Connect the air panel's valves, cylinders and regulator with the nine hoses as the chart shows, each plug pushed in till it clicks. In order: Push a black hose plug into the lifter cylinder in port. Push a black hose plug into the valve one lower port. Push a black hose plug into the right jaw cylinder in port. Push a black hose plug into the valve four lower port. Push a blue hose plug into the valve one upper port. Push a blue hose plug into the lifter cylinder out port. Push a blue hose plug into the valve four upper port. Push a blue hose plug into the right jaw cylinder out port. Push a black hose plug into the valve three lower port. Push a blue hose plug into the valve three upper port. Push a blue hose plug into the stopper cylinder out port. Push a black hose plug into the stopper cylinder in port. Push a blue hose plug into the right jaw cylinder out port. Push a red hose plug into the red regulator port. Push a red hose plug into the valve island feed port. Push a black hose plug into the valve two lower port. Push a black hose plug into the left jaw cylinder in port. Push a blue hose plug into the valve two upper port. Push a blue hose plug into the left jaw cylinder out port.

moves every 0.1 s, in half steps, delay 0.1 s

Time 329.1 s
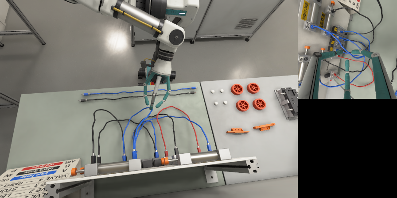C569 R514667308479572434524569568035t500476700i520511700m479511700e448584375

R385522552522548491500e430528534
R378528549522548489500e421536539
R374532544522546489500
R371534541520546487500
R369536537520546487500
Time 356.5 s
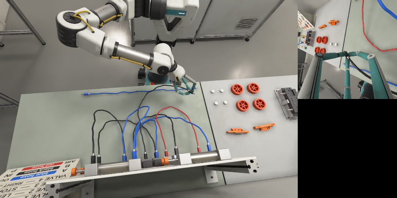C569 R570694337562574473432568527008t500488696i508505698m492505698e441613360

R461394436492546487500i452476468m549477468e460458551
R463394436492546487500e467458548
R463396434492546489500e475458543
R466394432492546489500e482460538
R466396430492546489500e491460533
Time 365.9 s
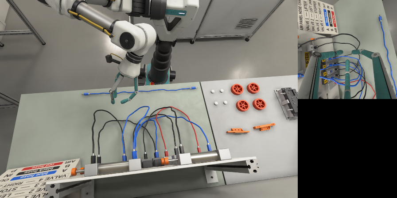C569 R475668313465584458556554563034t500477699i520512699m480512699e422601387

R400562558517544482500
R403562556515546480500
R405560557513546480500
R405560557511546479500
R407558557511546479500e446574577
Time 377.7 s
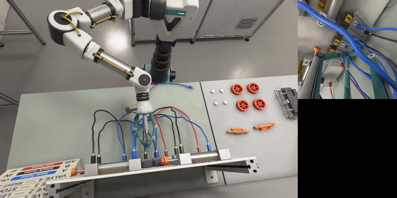C569 R513695266513544411494590543008t500489697i509505698m492505698e431623364

hold
hold
hold
hold
hold
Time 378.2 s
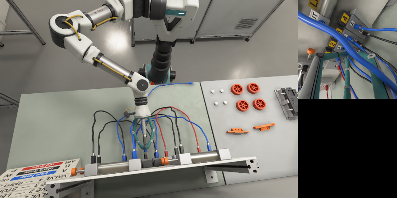C569 R513698264513544411494590543008t500489697i509505698m492505698e432625364

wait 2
R500498498498500502500
R501498494494500501500
R501500490492500501500
R504498488
R504498486
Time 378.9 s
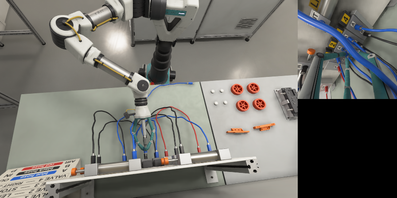C569 R513698263513541410494591540008t500489697i509505698m492505698e432626363

R504498486
R504498486e507498495
R504496486
R504496486
R504496486
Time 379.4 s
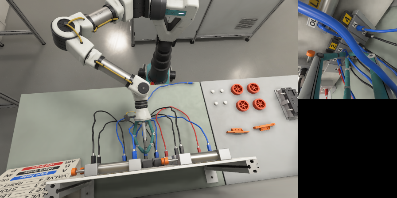C569 R513698259513540409494592540008t500489697i509505698m492505698e433626362

R504496486
R502494484
R503494482
R503494480
R503494480
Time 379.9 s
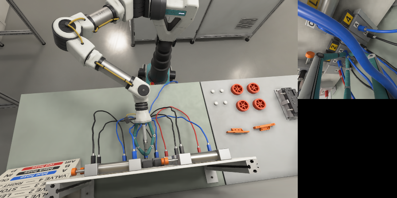C569 R514698258513541410494591540007t500490696i509506698m492506698e434626361

R503494478
R504492474
R504492474
hold
hold
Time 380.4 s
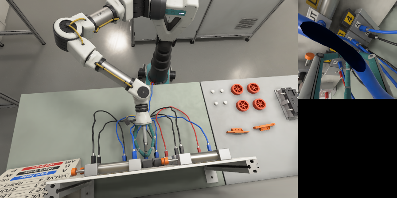C569 R514698256513541410494591541007t500491695i508507698m492507698e435626360

hold
hold
R501496490
R501498496
R500500502e491502505
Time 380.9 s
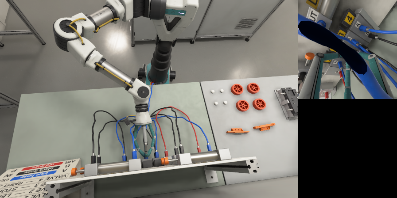C569 R514698256513541410494591541007t500491695i508507698m492506698e435626360

R499498506e495504505
R499498506e493498505
R499498506498500500500
hold
hold
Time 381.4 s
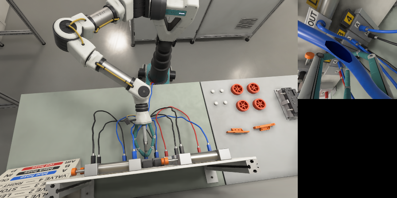C569 R514698256513540409494592540007t500490696i508506698m492505698e435626360

hold
hold
hold
hold
hold
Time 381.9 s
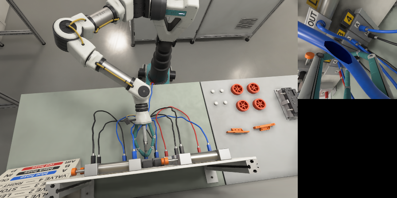C569 R514698256513540409494592540007t500490696i508506698m492505698e435626361

hold
hold
hold
hold
hold
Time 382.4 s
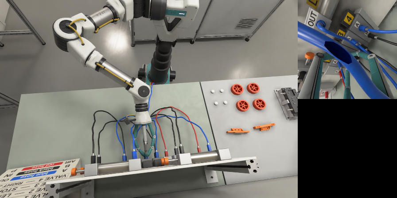C569 R514698256513540409494592540007t500490696i508506698m492505698e435626361

hold
hold
hold
hold
hold
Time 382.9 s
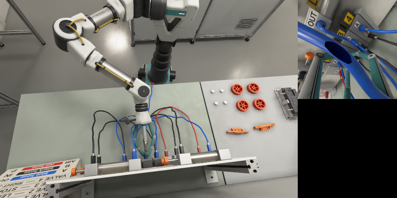C569 R514698256513540409494592540007t500490696i508506698m492505698e435626361

hold
hold
hold
hold
hold
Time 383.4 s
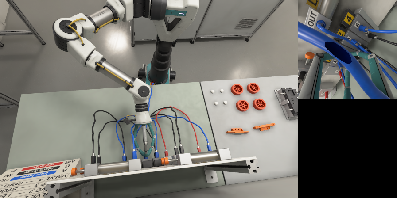C569 R514698256513540409494592540007t500490696i508506698m492505698e435626361

hold
hold
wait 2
R502496502
hold
hold
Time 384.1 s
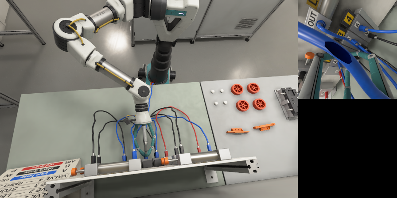C569 R514698256513540409494592540007t500490696i508506698m492505698e435626361

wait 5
Rt500532485
Rt500527488i460476476m540476475
Rt500509496i482489490m518489490
Rt500490503i507503500m493503500
Rt500484503i514507501m485508501
Rt500483504i516508502m484509502
Rt500492501i514508502m490506501
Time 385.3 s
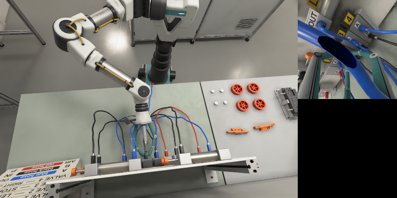C569 R514697256513540409494592540034t500476699i519511699m479512699e435626361

Ri510506501m498501500
Rt500497501
R500494516
R496488538
R500468565504500501500e476478529
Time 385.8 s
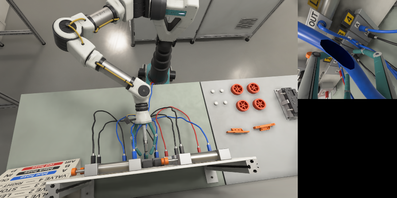C569 R514697258513540409494592540043t500472700i526515699m477513699e434626361

R511442589508502501500t500501500i502501501e477458533
R541424593512500502500e501434522
R574422586514498502500i498499500e526430504
R593424583518494503500i495497499e537428497
R592426587522490503500e536424505
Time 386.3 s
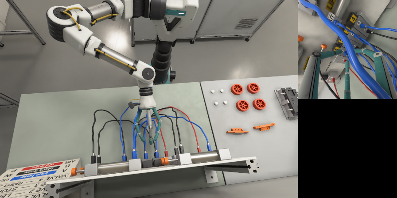C569 R522685275513547413493588546043t500473700i526515700m477513699e435615364

R568426601525484506500
R540428613531478509500
R513440615533474511500
R498456609534468513500e444470575
R493472600532464515500
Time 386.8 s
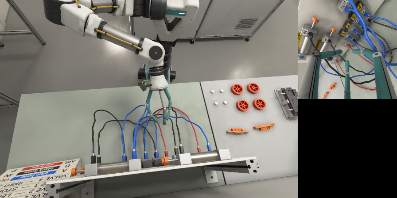C569 R530674297521564426480577561041t500473700i523513699m477513699e433602373

R493482590530460517500
R492488582530458517500
R492494578528458516500
R491498573528458516500
R491504572528458518500
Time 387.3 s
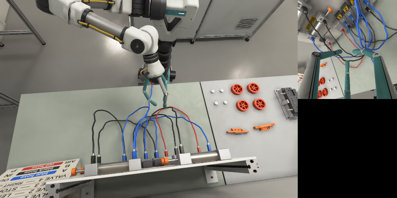C569 R528673315530580447455560566041t500473700i523513699m477513699e424604382

R493508572528458518500e480520511
R493512572525458520500
R493518572523458520500
R494522570523458522500
R494528570521458523500
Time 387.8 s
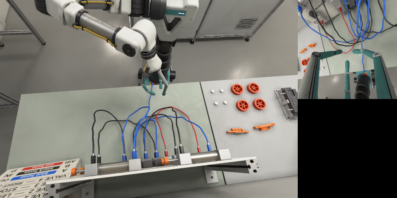C569 R526677330530591471430541558041t500473700i523513699m477513699e422606382

R496534568521458525500
R496542570519458525500e517502478
R496548568516458527500
R496556568514458526500
R496562568514458528500
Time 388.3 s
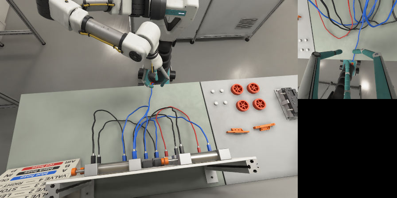C569 R524686345519598490410521538041t500473700i523513699m477513699e427606377

R499576564512460528500
R499594561510462528500e548510447
R501596551509468524500
R501584535506478517500
R503558521502488510500
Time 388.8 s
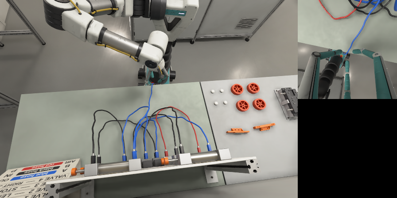C569 R523703356502600499401503516041t500473700i523513699m477513699e436608367

R502532510
hold
hold
hold
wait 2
R502498502
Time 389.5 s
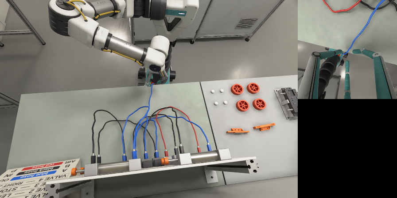C569 R522708357500600500401500514041t500473700i523513699m477513699e438609365

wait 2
R497512504
R495526503500502500500
R493542503502504500500
R491552503e499524492
R493558503500504502500e500524488
R495558503
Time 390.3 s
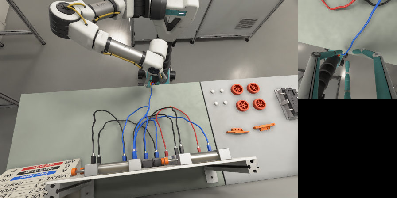C569 R521715358500600501401500515041t500473700i523513699m477513699e438613363

R499548504
R502536502
R502520502
hold
R502502502
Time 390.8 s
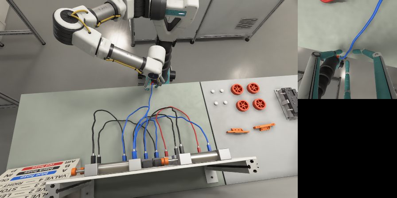C569 R520723358500600500401500516041t500473700i523513699m477513699e439616360

hold
hold
Rt500504499i498499500m502499500
Rt500506499i496498500m504498500
Ri496498500m504498500
Rt500504500i496498500m504498500
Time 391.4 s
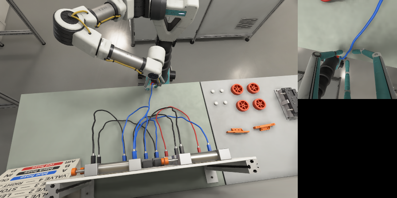C569 R520723358500600500401500516034t500478699i521512699m480512699e439616360

Rt500504500i496498500m504498500
Rt500504500i496498500m504498500
Rt500504500i496498500m504498500
Rt500504500i496498500m504498500
Rt500504500i496498500m504498500
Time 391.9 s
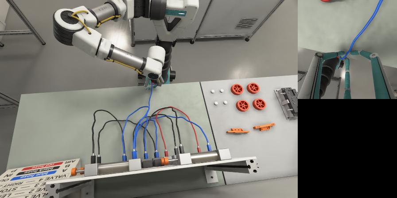C569 R520723358500600500401500516020t500485699i514509699m486509699e439616360

Rt500504500i496498500m504498500
Rt500504500i496497500m504497500
Rt500504500i496497500m504497500
Rt500504500i496497500m504497500
Rt500505500i496498500m505497500
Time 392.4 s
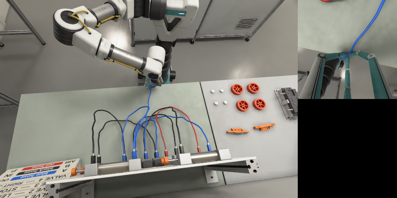C569 R520723358500600500401500516008t500490699i509505699m490506700e439616360

Rt500505500i495497500m506496499
Rt500506500m507496499
Rt500502499i494496499m503498499
Ri493495498m503498498
Rt500508497i493496497m508495496
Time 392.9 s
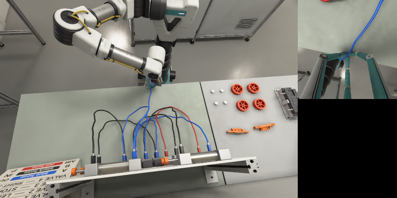C569 R520723358500600500401500516007t500490701i507504701m490506701e439616360

Rt500516494i484491492m518489492
Rt500523491i475486487m527484487
Rt500525490i472483485m530482485
hold
hold
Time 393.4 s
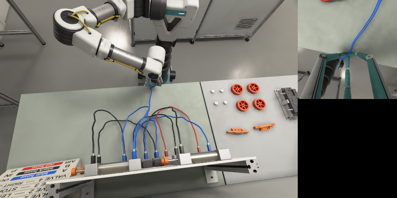C569 R520723358500600500401500516004t500493700i506505700m492505700e439616360

hold
hold
hold
hold
hold
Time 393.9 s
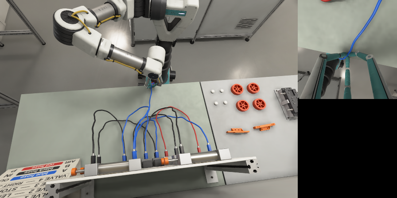C569 R520723358500600500401500516004t500493700i506505700m492505700e439616360

R504484499500504500500
R507466497500506500500
R509442491500512500500
R514424490500516500500e493464521
R518410485500522500500e494454523
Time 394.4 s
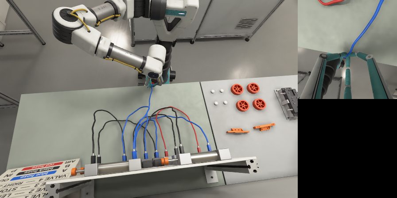C569 R521718357500600500402500520001t500493700i505505699m496506700e439613362

R525406481500528500500
R530406478500534500500
R534410475500540500500
R535412471500546500500
R537414471500548500500
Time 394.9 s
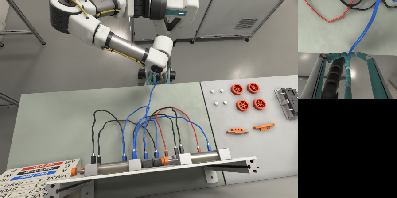C569 R526700352500600500409500541001t500493700i505504699m497506699e442603365

R537418471500550500500e527454510
R537422471500550500500
R537426471500552500500
R536430473500552500500
R534432475498552500500
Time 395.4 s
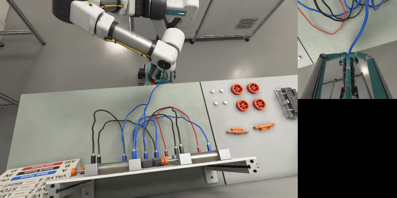C569 R533684346500600500428500570001t500493700i505504699m498506699e448594366

R532434474498550500500
R534434475498550500500
R532438476500548500500e533464511
R527448480500542500500
R520460485500532500500
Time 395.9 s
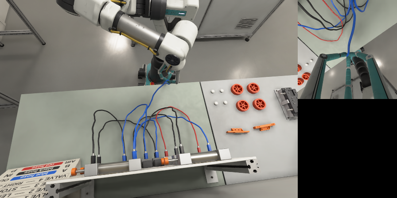C569 R539672341500600500456500590001t500493700i505504699m498506699e455587368

R513476492
R507486497
R504494501500504500500
hold
hold
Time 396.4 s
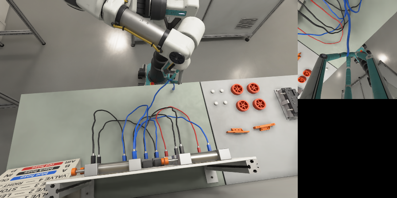C569 R541668339501600500467500594001t500493700i505504699m498506699e457585368

hold
R509492493500508500500
R517484482500516500500
R525472467500530502500
R531468456500540502500
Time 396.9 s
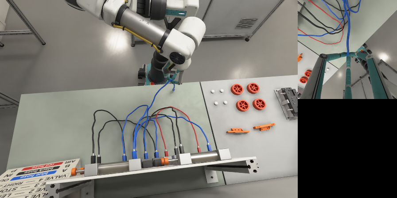C569 R542666337501600500472500596001t500493700i505504699m498506699e459584368

R528474450500546500500
R520492448498546500500
R500522462498536500500
R479548477498524500500e487514492
R465566493e471522494
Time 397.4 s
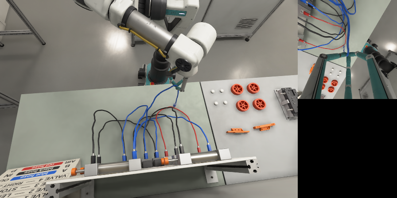C569 R545665328500600500500500600001t500493700i505504699m498506699e464584366

R455572501500502500500e460526496
R452574507500498500500
R452574509500494500500
R452574513500492500500
R451574515500492500500
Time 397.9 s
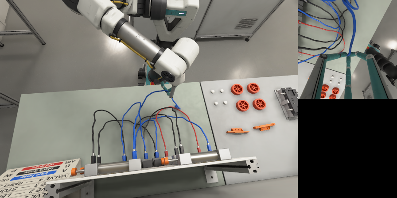C569 R536680328501600500501500600000t500493700i505504699m498506699e456589366

R451574515500492502500
R451572517500490502500
R453574517500490500500
R453574515500488500500e457536502
R455576516500488500500e459536502
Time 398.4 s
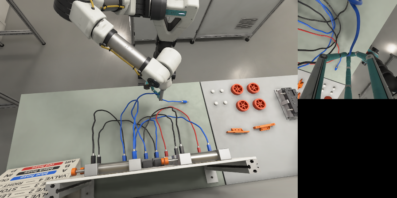C569 R526695330500600500495500600000t500493700i505504699m498506699e447597365

R455576516500488502500e458548498
R459576516500488502500e453566493
R459578516500486502500e454568493
R461578514500486500500e458560498
R463576517500486500500e462556500
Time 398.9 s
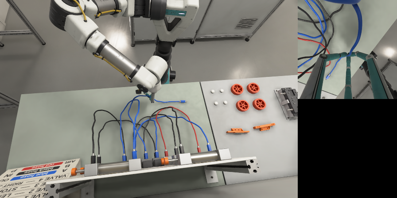C569 R517711333500600500486500599000t500493700i505504699m498506699e439607365

R470564514498488500500e465558501
R476548511498490502500e469550502
R487528506
hold
hold
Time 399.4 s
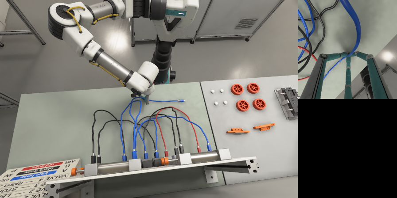C569 R511722335500600500479500598000t500493700i506504699m498506699e435615365

R502500502
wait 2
R502498502500500500500t500520492i477486488m519484489
Rt500506496i491494495m504493495
Rt500490499i508504499m488502499
Rt500484500i515508500m482506500
Rt500484501i516510501m480506502
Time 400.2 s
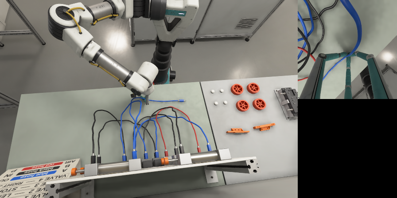C569 R511722335500600500479500598009t500487698i508505698m492506698e434615365

Rt500493501i509505501m491504501
Ri502501500
Rt500501500m501500500
hold
hold
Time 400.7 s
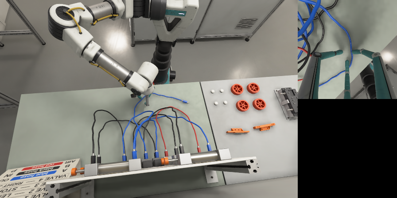C569 R511722335500600500479500598035t500476700i521512699m479512699e434615365

R506476503500498500500
R511452506500494500500
R527424508498482498500
R541408512498472498500
R553414512496460497500
